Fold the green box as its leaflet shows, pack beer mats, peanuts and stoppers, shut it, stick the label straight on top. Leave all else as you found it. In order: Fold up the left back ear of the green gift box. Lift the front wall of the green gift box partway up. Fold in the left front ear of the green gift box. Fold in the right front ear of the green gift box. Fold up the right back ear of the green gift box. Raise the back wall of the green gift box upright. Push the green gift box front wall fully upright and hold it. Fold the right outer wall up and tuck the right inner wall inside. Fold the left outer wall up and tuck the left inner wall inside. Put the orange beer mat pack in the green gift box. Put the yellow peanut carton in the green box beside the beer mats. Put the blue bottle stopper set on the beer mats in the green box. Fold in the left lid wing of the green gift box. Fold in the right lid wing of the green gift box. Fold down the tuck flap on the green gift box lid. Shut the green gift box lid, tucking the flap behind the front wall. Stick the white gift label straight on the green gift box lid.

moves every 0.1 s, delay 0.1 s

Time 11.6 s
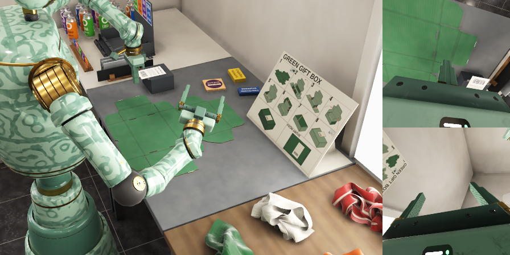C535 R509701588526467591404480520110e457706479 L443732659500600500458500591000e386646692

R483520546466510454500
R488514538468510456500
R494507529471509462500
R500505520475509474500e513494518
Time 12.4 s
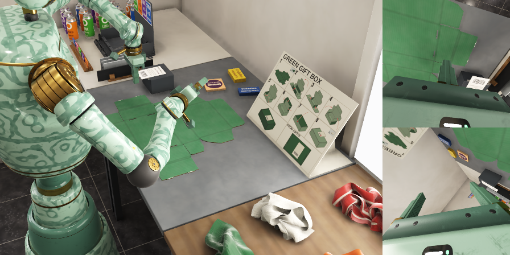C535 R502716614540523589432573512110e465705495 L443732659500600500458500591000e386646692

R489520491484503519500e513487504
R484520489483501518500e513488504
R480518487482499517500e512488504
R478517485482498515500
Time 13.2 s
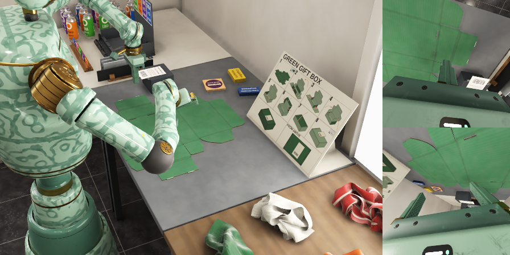C535 R488730603519576563407534487110e475695497 L443732659500600500458500591000e386646692

R479505480486495508500e505493503
R480503480487494507500e505492502
R482502481487494507500e506492502
R484501482488494506500e505493503
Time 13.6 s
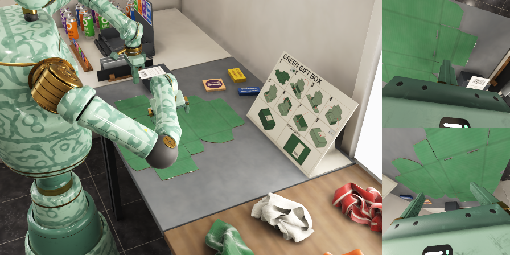C535 R479733595504589546405519474110e477691498 L443732659500600500458500591000e386646692

R486500484490494505500
R488499485492495504500
R490499486493496503500
R492499488493496502500e502497502
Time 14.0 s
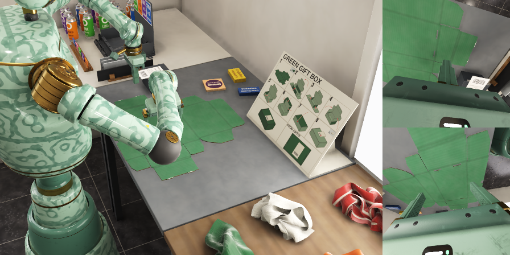C535 R473733588494594533407507464110e479688499 L443732659500600500458500591000e386646692

R494498491495496502500
R495499494496497502500
R496499495
hold
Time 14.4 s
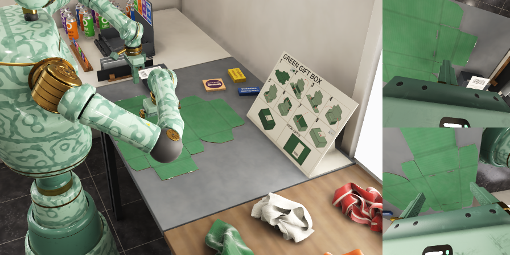C535 R470732584490596525409501459110e480687499 L443732659500600500458500591000e386646692

R499500499499500500500
hold
hold
hold
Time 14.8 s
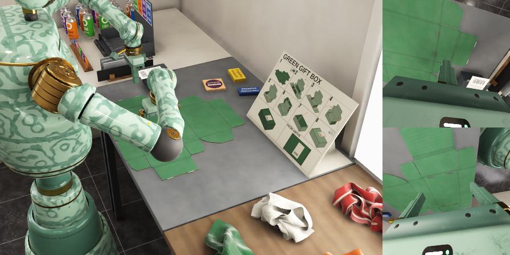C535 R470732583490597523409500458110e480686499 L443732659500600500458500591000e386646692

R501511517504500502460 L508510503
R502523534507500503460 L516520505
R503529542509500504460 L519526507
R503529542509500504471 L519525507
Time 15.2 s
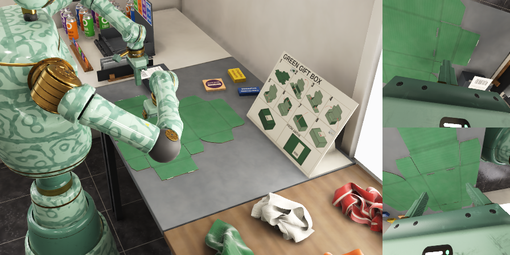C535 R470737590487595528409500458077e478691503 L446736660500600500458500591000e389648690

R502529541509501504500 L519524506
R502528540509501503500 L519524506500501499500
R503529539509501503500 L519525507
R502530536508501502500 L519525507
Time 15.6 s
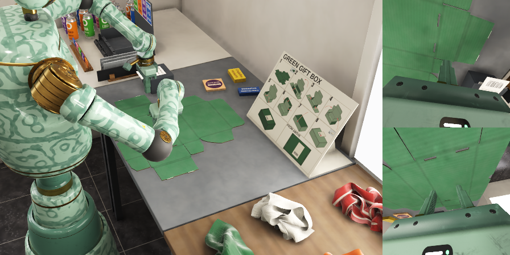C535 R471749607481590539409499459048e472699515 L454747663500600500459500591000e396655687

R500529526506501501500 L519524507
R498527516 L518522506
R498521507 L512514504
R499515502
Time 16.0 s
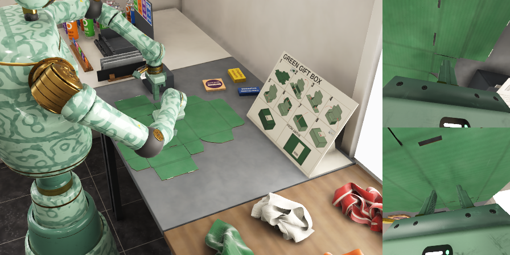C535 R472761618479586545409499459048e465704524 L461756666500600500459500591000e403663682

R499509500
R499507498
R500507492
R501507485
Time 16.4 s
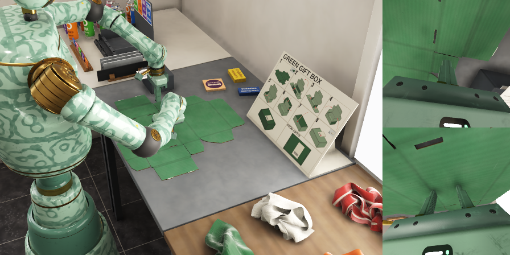C535 R471765619479586547409500459048e464705526 L463758666500600500459500591000e404664681

R503507479
R504508476
R504508476
R503508477
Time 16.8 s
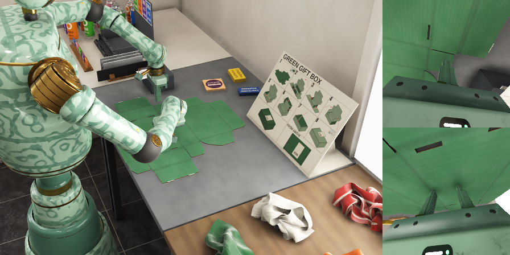C535 R472765614479585548408500460048e464706519 L463758667500600500459500591000e404664681

R503508477
R504509477
R503509483
hold
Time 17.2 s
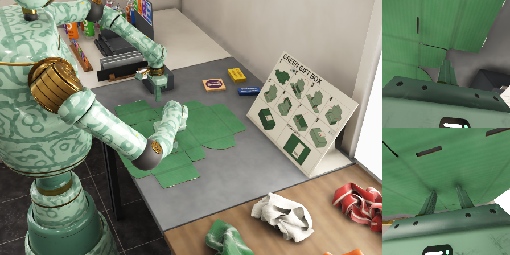C535 R473765606479585548408499460048e465706512 L463758667500600500459500591000e404664681

hold
hold
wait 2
L501500499
hold
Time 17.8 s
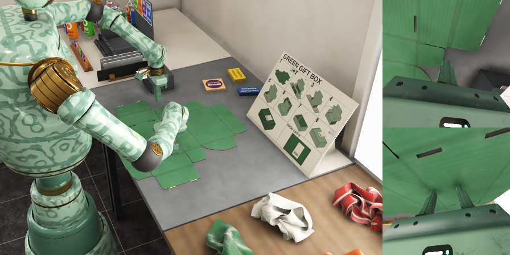C535 R473765605479585548408500460048e465706511 L463758666500600500459500591000e404664681

L501500499
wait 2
R500509496 L499512502
R500510497 L498523504
R500511499 L498524503500499500500
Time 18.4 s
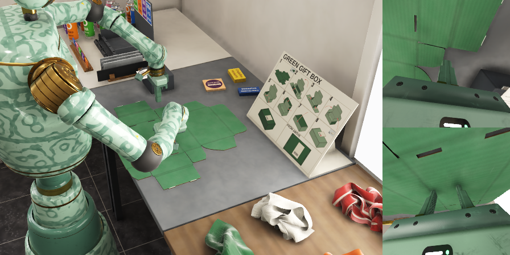C535 R473765605479585548408500460048e465706511 L463760667500600500459500591000e404665681

R500512500 L499517502
L500509501
L501505501
hold
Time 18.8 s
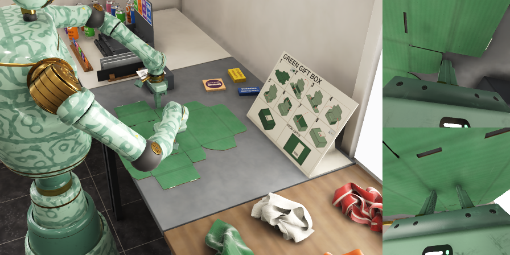C535 R473765605479586547408500460048e465706512 L462766667500600500458500591000e404670679

hold
L502503497
L504500493
L505496492
L503492496498500499500
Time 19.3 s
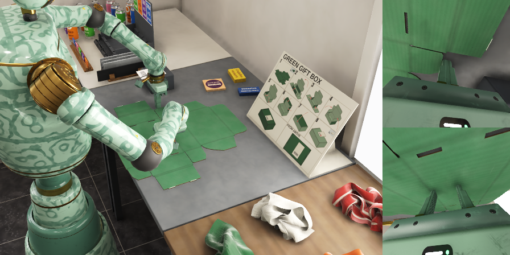C535 R473765605479586547409500460048e465706512 L462766666500600501458499591000e405669678

L503488496491500496500
L504487496485500493500e482497513
L504486495482500492500
L506484493482500491500
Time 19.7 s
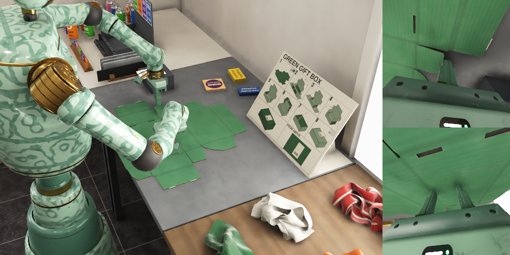C535 R473765605479586547409500459048e465706512 L463763666504599491458510590000e401668682

L507483489483500492500
L509483485485500493500
L511487478490500495500
L514492473
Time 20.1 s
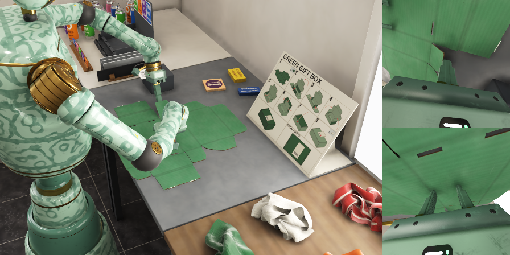C535 R473765605479586547409500459048e465706512 L464756662515594468461535585000e394669685

L516502467500501501500
L516509468504500503500
L514515471507500503500
L512518476508500503500e529501480
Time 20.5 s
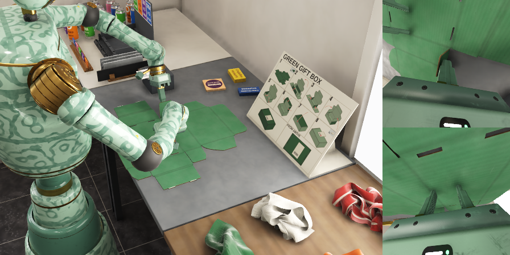C535 R473765605479586547409500459048e465706512 L469755651515593466462538584000e400670682

L508520483510500505500
L505518490511500505500
L503513495508500504500
L501504499504500502500
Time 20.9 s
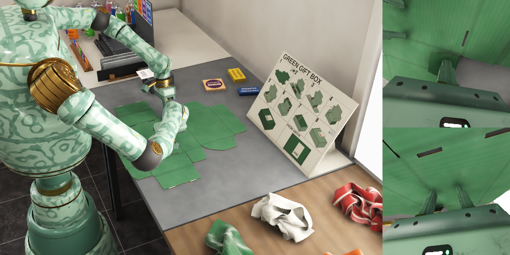C535 R473765605479586547409499459048e465706512 L474763641509598481459521589000e411670673

L499485504502500501500
L497466507502500501500
L496456510504500502500
L493458509506502504500
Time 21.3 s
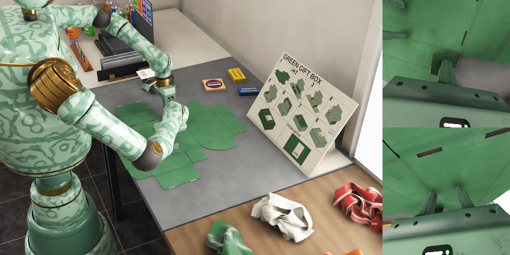C535 R473765605479586547409500459048e465706512 L473757642507599486459516590000e412666674

L486470501505508503500
L478483492503515501500
L472491488502519500500
L471493486501519500500e491490508
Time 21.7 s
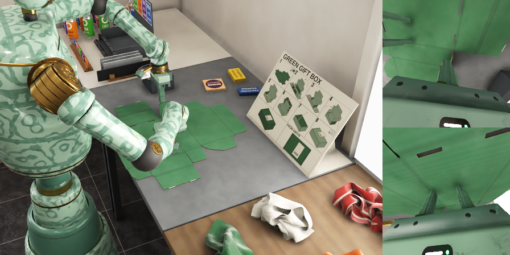C535 R473765605479586547409499459048e465706512 L468744642504600492469508595000e410656678

L471495484501519500500
L473496483501520500500
L473498482501520500500
L473499482501519500500
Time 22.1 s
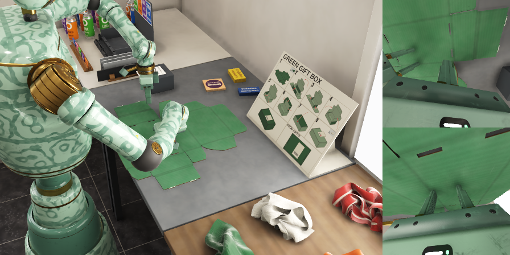C535 R473765605479586547409500459048e465706512 L455741636502600494497506600000e406653681

L474501481501519500500
L475503479501519501500
L476505478501520501500
L477506478501520500500
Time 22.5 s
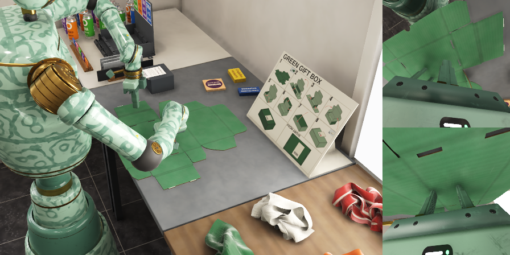C535 R473765605479586547409500459048e465706512 L444742627501600495525504597000e406653682

L477506477500519500500
L476506477500519500500
L476507478501519500500
L477507478501519500500
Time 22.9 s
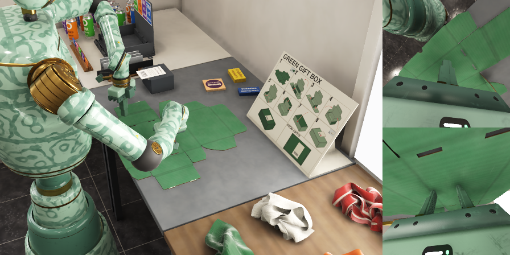C535 R473765605479586547409500459048e465706512 L434744617500600496551503586000e409656679

L478507478501519500500
L479509479501520499500
L483515481501520500500
L487520483501519500500
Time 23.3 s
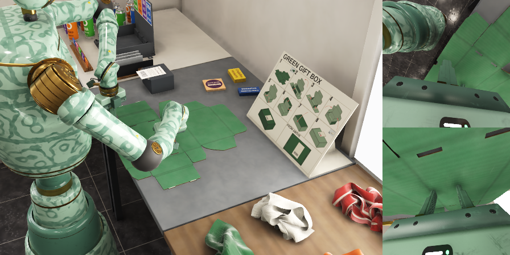C535 R473765605479586547409500459048e465706512 L424747607500600498574501568000e415660673

L491525485501519500500
L494526487500518500500
L497518493500511500500
L500507498
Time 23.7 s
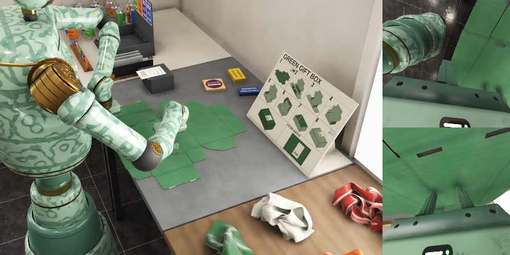C535 R473765605479586547409500459048e465706512 L420757601500600500590500545000e419669665

hold
hold
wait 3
L501500502
hold
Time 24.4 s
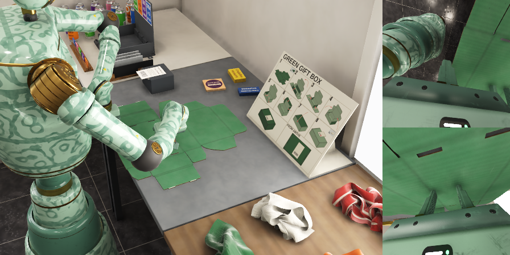C535 R473765605479586547409500459048e465706512 L419759600500600500591500542000e420670664

hold
L501501501
hold
L501506501
L502515501
L502522501
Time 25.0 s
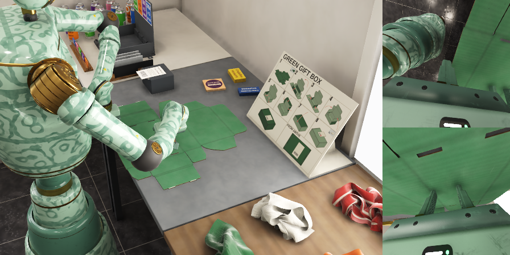C535 R473765605479586547409500459048e465706512 L419760600500600500591500542000e419671665

L503525501
L504519502
L507509503
L507498504
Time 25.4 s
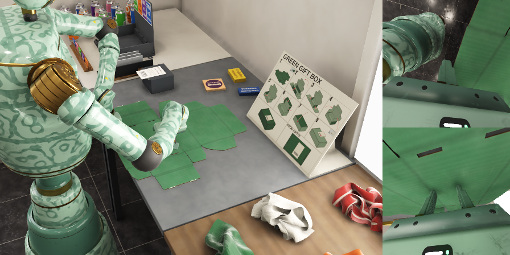C535 R473765605479586547409500459048e465706512 L420769601500600500591500542000e418677663

L506489503500500499500
L505482503501500497500
L508478504502500495500
L514475507503500493500
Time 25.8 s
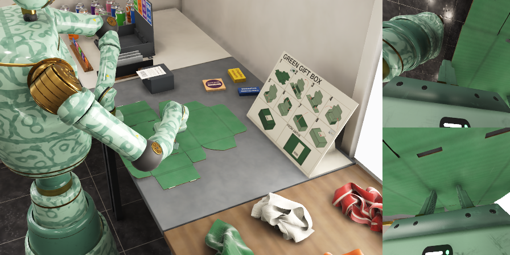C535 R473765605479586547409500459048e465706512 L422765601501600501591499542000e418674664

L520474509504500491500
L526476511503500492500
L532482513502500495500
L537490516
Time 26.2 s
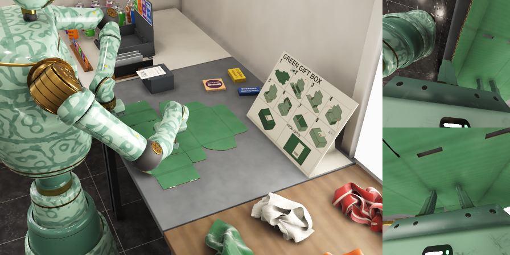C535 R473765605479586547409500460048e465706512 L428755604510599505590488541000e420666666

L540500517
L536506516
L529511514
R498511499 L512508507
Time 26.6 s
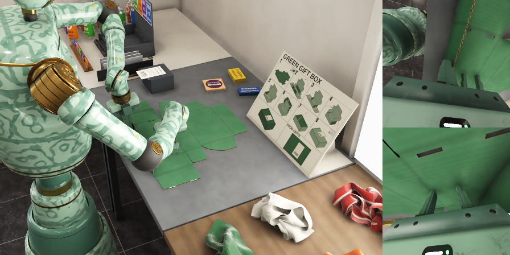C535 R473765605479586547409500460048e465706512 L440752610512599506590487541000e420661668

R498509499 L489497497
R498508499 L470493491
L462499491
L460506499e494508504
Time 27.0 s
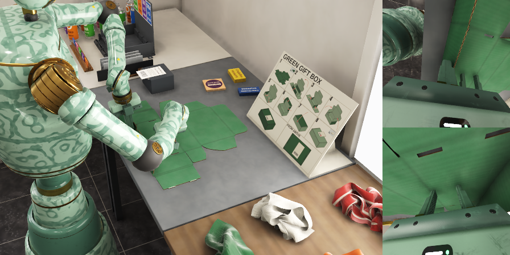C535 R473765605479586547409500460048e465706512 L440753610513599506590486541000e419662668

L462508509e484511513
L464508518e469518524
L466508523e456523530
L471507527e447521532
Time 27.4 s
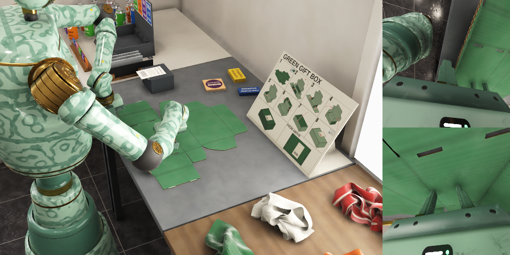C535 R473765605479586547409500460048e465706512 L424756613513599506590486541000e412667674

L476506532500500500500e442513530
L480505536e439504528
L482504538500500499500e443495523
L490504532500500499540
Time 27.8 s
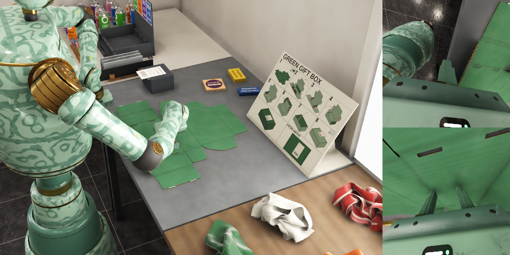C535 R473765605479586547409500459048e465706512 L412758626512599506590486541000e388673686

L502505520500500500540
L515505510500500500540
L525503505500500500540
L531502500500500501540
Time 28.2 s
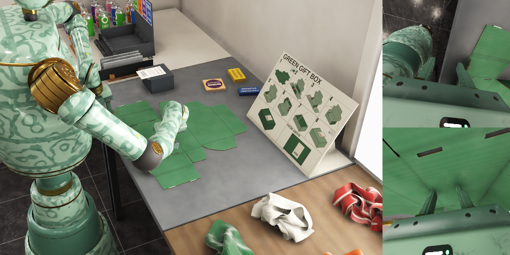C535 R473765605479586547409500459048e466706512 L412760635513599506590486541055e379670690

L532504490498500505520
L530506482497501507500
L524505477497501506500
L522505472499502504496
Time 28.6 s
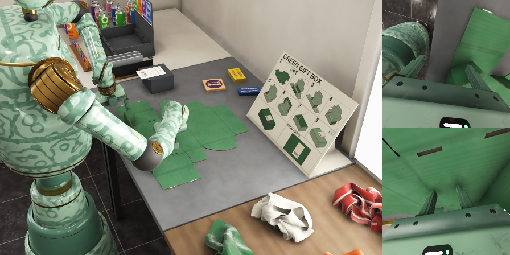C535 R474765605479586546409500459048e466706512 L424759634511599505590488543100e389669687

L518505468500502501500
L514500476501501498460
L510498491501501497460
L508498501501501498488
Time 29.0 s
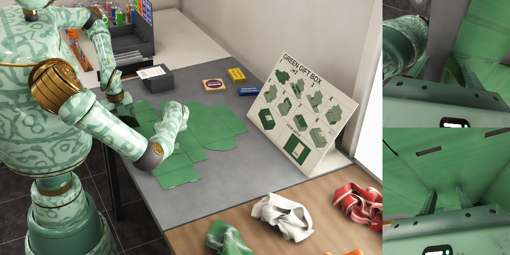C535 R473765605479586547409500459048e466706512 L432760623511599505590488542066e401673680

hold
hold
hold
L500500500499500500490
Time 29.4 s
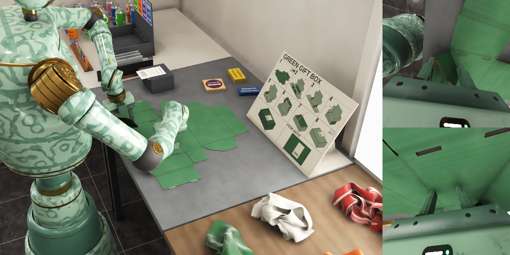C535 R473765605479586546409500459048e466706512 L434760623513599506590486541054e402673679

L500500500499500500490
L500500500500500500490
L500500500500500500490
L500500501500500500490
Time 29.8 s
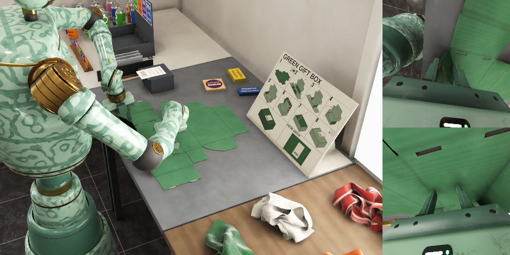C535 R473765605479586546409500459048e466706512 L434760623513599506590486541035e402673680

L500500501500500500490
L500501501500500501490
L500501500500500501490
L501500500500500500495
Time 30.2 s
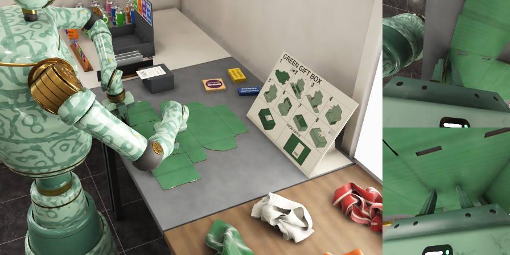C535 R473765605479586546409500459048e466706512 L434760623513599506590486541015e402673680

hold
L500500500
hold
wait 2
L501498509498501504540
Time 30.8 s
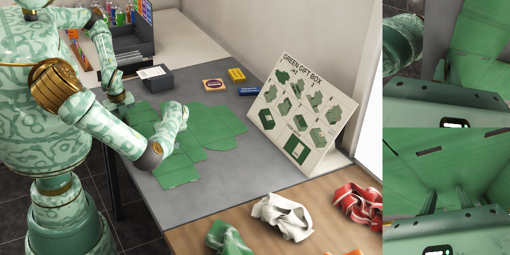C535 R473765605479586546409500459048e466706512 L434760623513599506590486541011e402673679

L502496519497502507540
L501494526496501508540
R499505499499500499460 L498492528496500508522
R499487493496500497460 L495483527497500506500
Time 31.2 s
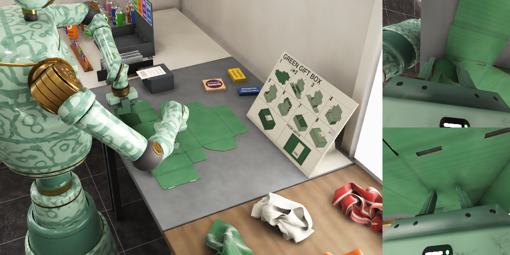C535 R473765605479586547409500459048e466706512 L434758629505600503591494540053e399669683

R500465486494500495460 L495471524499500502520
R500449481493500494488 L502461511
R496450475492501494500 L511459497499500500500e503473503
R488463467492501494500 L524472483494501498500e513485496
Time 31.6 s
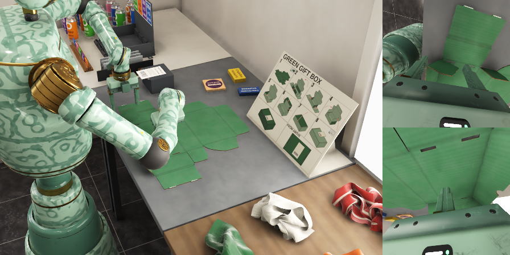C535 R473750599485591539409503460000e471701507 L434745638501600499591500541086e392659688

R480477458492501494500 L533488473489501496500e516498493
R473489453492500494500 L537498468487500495500e518510490
R470495451492500495500 L537502468488499494500
R469499451492501495500 L530514472490500495500
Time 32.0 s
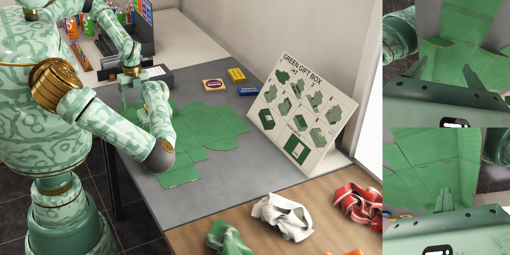C535 R464741582495595529409507460000e475694497 L448740627506599485592501540086e398657686

R470499451492501495500e494498473 L522527479493500496500
R470500451492500495500 L512537487
R470504453492500495500 L505540493
R476517462492501494500 L502540495
